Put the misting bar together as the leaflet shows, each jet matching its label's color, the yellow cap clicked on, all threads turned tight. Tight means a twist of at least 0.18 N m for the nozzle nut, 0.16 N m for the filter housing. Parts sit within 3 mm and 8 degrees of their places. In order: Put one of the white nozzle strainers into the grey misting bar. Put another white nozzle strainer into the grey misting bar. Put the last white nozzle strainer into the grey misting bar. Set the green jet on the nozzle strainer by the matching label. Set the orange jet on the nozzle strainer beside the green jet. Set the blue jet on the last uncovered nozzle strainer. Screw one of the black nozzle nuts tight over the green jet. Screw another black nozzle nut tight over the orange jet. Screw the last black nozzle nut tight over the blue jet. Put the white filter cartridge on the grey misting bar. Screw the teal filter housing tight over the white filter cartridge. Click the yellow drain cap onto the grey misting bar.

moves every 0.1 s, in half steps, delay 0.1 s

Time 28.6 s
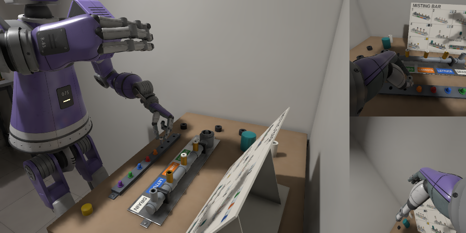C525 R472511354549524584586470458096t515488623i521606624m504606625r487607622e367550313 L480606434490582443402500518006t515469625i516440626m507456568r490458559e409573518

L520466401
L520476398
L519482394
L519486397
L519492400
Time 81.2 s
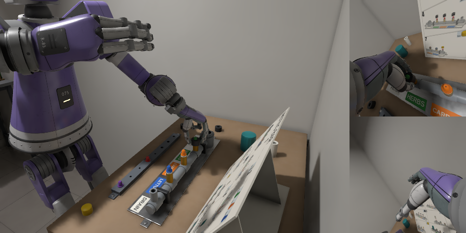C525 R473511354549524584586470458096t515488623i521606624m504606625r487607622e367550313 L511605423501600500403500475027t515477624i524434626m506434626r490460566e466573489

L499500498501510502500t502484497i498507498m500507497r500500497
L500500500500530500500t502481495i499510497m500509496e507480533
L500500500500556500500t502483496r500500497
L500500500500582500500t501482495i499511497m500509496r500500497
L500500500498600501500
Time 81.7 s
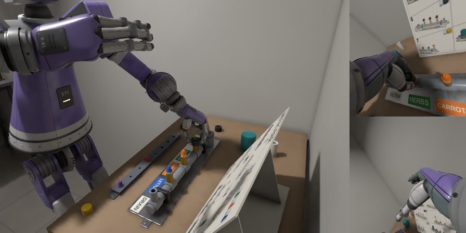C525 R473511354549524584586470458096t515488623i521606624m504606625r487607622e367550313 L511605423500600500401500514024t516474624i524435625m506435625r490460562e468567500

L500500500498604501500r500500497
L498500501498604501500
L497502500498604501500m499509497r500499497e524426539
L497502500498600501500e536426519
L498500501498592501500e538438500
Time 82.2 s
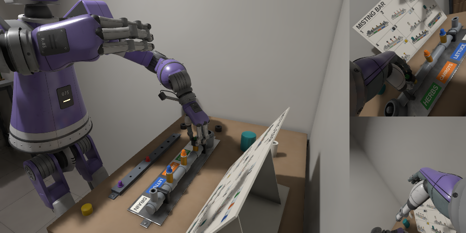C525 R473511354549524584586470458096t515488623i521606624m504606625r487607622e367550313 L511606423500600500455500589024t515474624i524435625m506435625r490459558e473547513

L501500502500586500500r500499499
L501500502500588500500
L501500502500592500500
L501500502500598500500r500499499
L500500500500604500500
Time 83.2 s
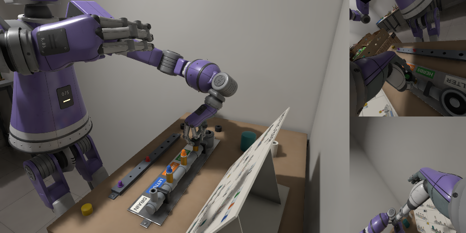C525 R473511354549524584586470458096t515488623i521606624m504606625r487607622e367550313 L511606423500600499598500521023t516473624i525435625m505435625r490457556e490546479

L500500500502574499500t499483496
Lt499492498i499505498m500505498e510486474
L501498502503486500500t500499500i500500501m500500501
L501498502500444500500t500501500i500499500m500499500
L500500500500414500500t501501500i500498500m500499500
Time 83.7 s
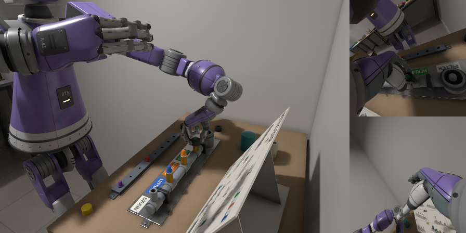C525 R473511353549524584586470458096t515488623i521606624m504606625r487607622e367550313 L511605423500600500600500507027t515475624i525433626m505433626r490457556e491545476

L500500500500398500500t501502500i500498499m500499499
L501500502500392500500t501502500i500498500m500498500e472502595
L501500502498394501500t500507500i500492500m500491499r500501504
L500500500498394501500t499505500i499493500m501490499r500502506
L500500500498394501500m501494499r500503507
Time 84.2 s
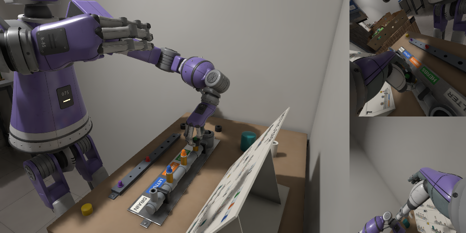C525 R473511354549524584586470458096t515488623i521606624m504606625r487607622e367550313 L511606423500600501551499586040t516481624i525426626m505425625r490458559e484546500

L499498498497402500500m501499500r500501505
L497500500499408498500r500500504
L497502500499412498500
L497500500497414500500e470512530
L497498497498412501500r500500501e463548512
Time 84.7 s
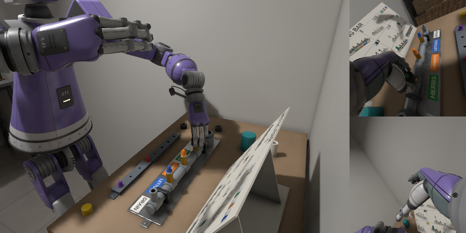C525 R473511354549524584586470458096t515488623i521606624m504606625r487607622e367550313 L511606423500600500469500595042t515482624i524424625m506424625r490459565e476544513

L499500498500404500500
L503498500499398498500
L503498500499396498500i500501500
L502500499500392500500t500495500i500505500m500504500
L502500499502394499500
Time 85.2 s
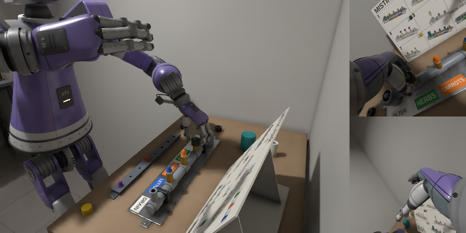C525 R473511354549524584586470458096t515488623i521606624m504606625r487607622e367550313 L511605423500600499405500531040t515481624i524426625m506425625r490460566e470561505

L500500500502408499500i500505500m500505500
L497502500503426500500t500496500i500505500m500504500
L497502500503454500500t500496500i500505500m500504500
L499500498501480502500t500496500i500505500m500504500
L500500500t500501500i500505500m500504500
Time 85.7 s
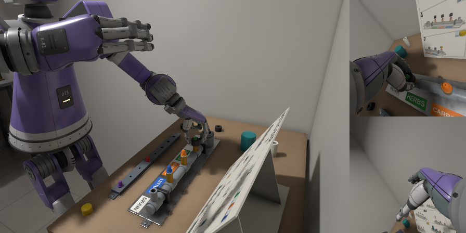C525 R473511353549524584586470458096t515488623i521606624m504606625r487607622e367550313 L511605423500600499403500476028t515475625i524433626m506432625r490460566e468572490

Li500501500m500505500
Lt501497499i499502499m500501500
L498502501503516500500t501488498i499505499m500502499r500500498
L498502501502538499500t502481496i499509498m500505498r500500497
L500502500500564500500t501480495i499510497m499508497
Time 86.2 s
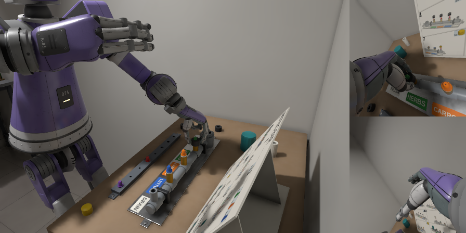C525 R473511353549524584586470458096t515488623i521606624m504606625r487607622e367550313 L511605423501600500401501488025t515474624i524434626m507434625r490459564e468570493

L500502500498588501500i498511497r500500497
L500502500498602501500t501481495i498512497m500508497r500500497
L500500500500606500500
L500502500500602500500r500500497
L498502501498596501500e524430532
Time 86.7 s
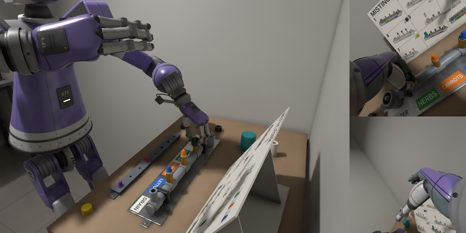C525 R473511354549524584586470458096t515488623i521606624m504606625r487607622e367550313 L511606423500600501429500570024t515474624i524435626m506435625r490459560e471554512

L500502503498592501500
L501502502498586501500r500499498
L501502502500586500500
L501500502500590500500
L501500502501598502500t500481494i498512496r500499498
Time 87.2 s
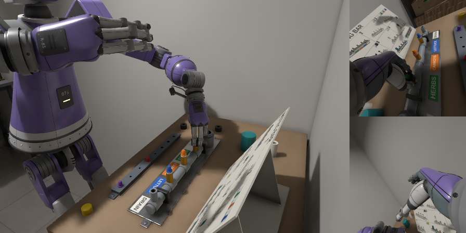C525 R472511353549524584586470458096t515488623i521606624m504606625r487607622e366550313 L511605423501600500502500600024t516473624i524434626m506434625r490458557e477546510

L500502500501604502500
L500500500498604501500
L500500500500606500500
L500500500500608500500e541494405
L500500500503608500500
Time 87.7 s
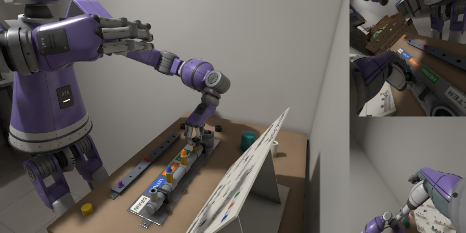C525 R473511354549524584586470458096t515488623i521606624m504606625r487607622e367550313 L511606423500600499584500554024t515473624i524434626m506434625r490458556e487549488

L500500500503604500500
L500500500502590499500e520484427
L500500500500572500500t500483495i498510497r500499500
L500498500500528500500t500492498i499505499m500503499e508486481
L500498500502478499500t500501500i500499500m500499500r500501500
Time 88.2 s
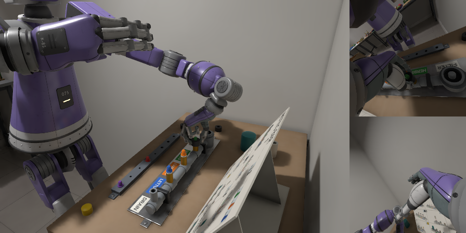C525 R473511353549524584586470458096t515488623i521606624m504606625r487607622e367550313 L511606423500600499599500489024t515474624i524434626m506434625r490457556e492545472

L500500500502436499500i500499500r500501500
L500500500500410500500t501501500i500498500m500499500
L501500502498396501500t501501500i500498500m500498500e478506590
L501500502498394501500t500504500i500496500m500496500
L500500500498392501500t500507500i500492500m500493500r500501504
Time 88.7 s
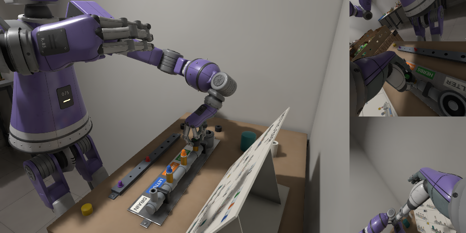C525 R473511354549524584586470458096t515488623i521606624m504606625r487607622e367550313 L511606423500600501578500563031t515477624i524431626m507430625r490458556e487546491

L500500500499394498500t500505500m500494500r500501506
L500498500499396498500i499496500r500500507
L500498500497404500500m500499500r500501506
L500500500497406500500r500501504
L497500500497412500500r500501503
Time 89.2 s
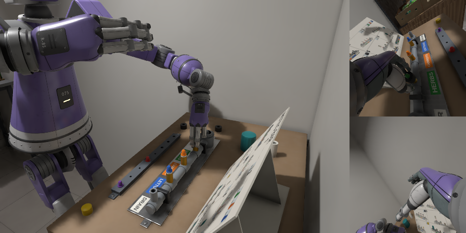C525 R473511354549524584586470458096t515488623i521606624m504606625r487607622e367550313 L512606424500600501496499600042t515482624i524424626m507424625r490460565e478543511

L496500498498416501500e469520525
L496500498498410501500e461556509
L500500500500402500500
L503498500499396498500
L504498499500394497500t500498500i500504499m500502500
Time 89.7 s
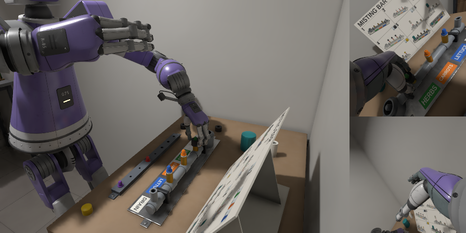C525 R473511354549524584586470458096t515488623i521606624m504606625r487607622e367550312 L511605423499600500422500562042t515482624i524424626m507424625r490460566e470555511

L503500500502394499500t500495500i500507499m500505500
L500500500500396500500m500505500
L500500500500410500500t500496500i500504500m500505500
L499502498503432500500t500496500i500504500m500505500
L499502498504460502500t500496500i500504500m500505500
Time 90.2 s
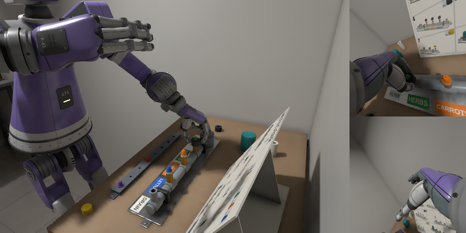C525 R473511353549524584586470458096t515488623i521606624m504606625r487607622e367550312 L511605423501600499402500483030t515477624i524432625m507431625r490460566e467572492

L499502498503484500500t500501500i500504500m500505500
Lt501499499i500499500m500501499
L498500501501500502500t501491498i500502499m500503498r500500499
Lt502483496i499505498m499506497r500500497
Lt501481495i499509498m499508497
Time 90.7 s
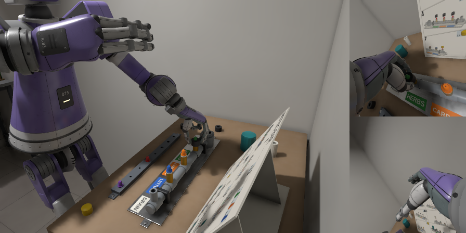C525 R473511354549524584586470458096t515488623i521606624m504606625r487607622e367550313 L511605423500600500403500476025t515474624i524434625m506434625r490460565e467573489

L500500500500502500500t501481495m499509497r500500497
L500500500500518500500t501481495i499510498m500509497r500500497
L501500502500542500500t502480494m500509497
L501500502500572500500i498510497r500500497e507454575
L501500502500594500500r500499497
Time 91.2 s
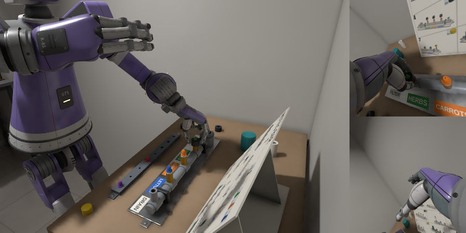C525 R472511353549524584586470458096t515488623i521606624m504606625r487607622e367550313 L511605423500600500400500506024t515473624i524435625m506435625r490460560e468568498

L500502500500604500500
L500502500498608501500
L500502500498606501500t500480494r500499498
L500502500498602501500e531422529
L500500500498594501500e542424507
